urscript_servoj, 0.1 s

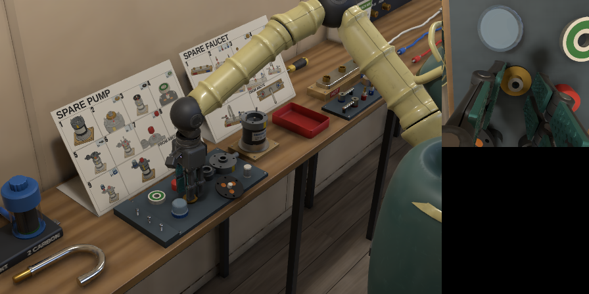R joints 130 20 51 104 -55 -63 -3, 700 -1 911, 0 0 -100, 91 -42 0, 34. Torso joints 486. Camera 28 1120 1910, 38 -74 -55, -89 -46 0
servoj([2.2768, 0.3487, 0.8816, 1.8121, -0.9544, -1.1000, -0.0591])
rq_move(178)
set_torso([0.486])

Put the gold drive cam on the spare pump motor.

servoj([2.2711, 0.3474, 0.8756, 1.8180, -0.9639, -1.0861, -0.0537])
rq_move(180)
set_torso([0.484])
